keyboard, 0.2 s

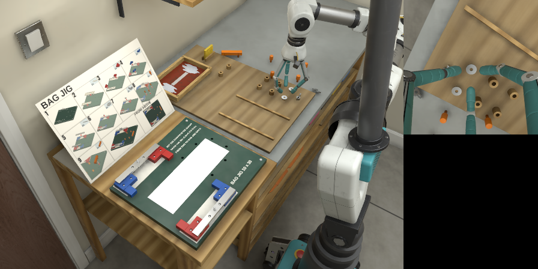R 309 936 1099, 0 100 0, -83 0 55, 35, tips 0 -24 199, 20 11 200, -21 12 199. Base. Camera 1004, -1 73 68, 100 1 0

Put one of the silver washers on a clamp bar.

> a1 f13 x5 thumb 0 1 0 index 1 1 1 middle -1 1 2
